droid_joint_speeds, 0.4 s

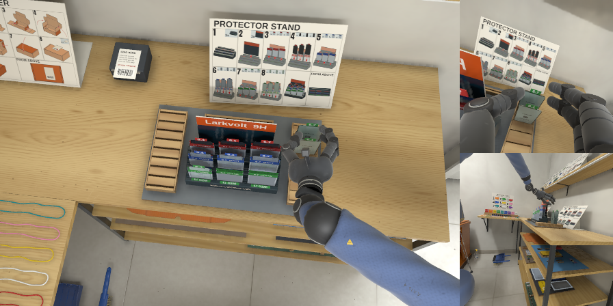R joints 127 39 -124 108 -52 -39 -128, 992 -266 1099, 90 -13 -42, -2 -97 26, 43, tips 0 -34 176, 15 32 178, -15 32 178. Torso joints 533. Base. Camera 518 -47 2200, 36 0 -93, 1 -100 0

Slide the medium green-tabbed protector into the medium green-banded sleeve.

[-0.14, 0.02, -0.05, -0.09, 0.21, -0.08, -0.16, 0.72, 0.000, 0.000, 0.000, 0.000, 0.000, 0.000, 0.000, 0.000, 0.000, 0.000, 0.000, 0.000, 0.000]
